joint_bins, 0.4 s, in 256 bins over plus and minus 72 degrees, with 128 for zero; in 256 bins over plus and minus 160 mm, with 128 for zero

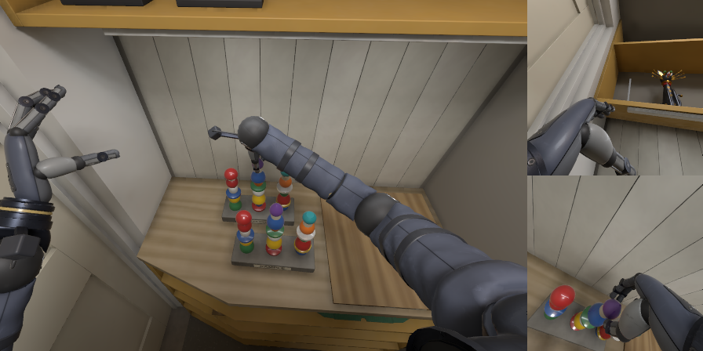R joints 50 17 -48 84 13 -93 63, 646 -137 269, 0 -1 -100, 91 -41 0, 38, tips 14 21 124, 24 73 125, 6 73 125, -10 42 56, -22 42 51. L joints 4 34 -4 132 -11 -10 89, 517 182 554, 72 -69 -3, -41 -39 -82, 96, tips 15 12 123, 21 -106 124, 4 -106 125, -13 -107 122, -28 -104 102. Torso joints 896. Camera 127 -21 787, 66 -17 -73, -25 -97 0

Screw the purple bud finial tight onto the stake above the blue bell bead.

130 146 128 128 178 167 52 107 128 128 128 128 129 128 128 129 128 128 128 131 128 126 131 128 128 128 128 128 128 128 255 128 128 128 128 128 128 128 128 128 128 128 128 128 128 128 128
